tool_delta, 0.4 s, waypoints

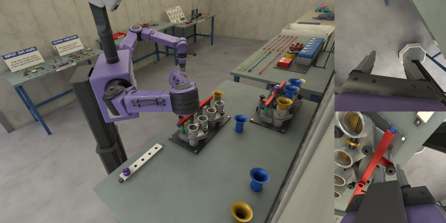R 9 637 857, 0 100 -1, -100 0 -4, 33. L 60 613 1323, 0 100 0, -13 0 -99, 78. Base. Camera 781, -6 59 81, 100 10 0

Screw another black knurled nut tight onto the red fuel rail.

R500500500500500535467 L500500500 B500500500
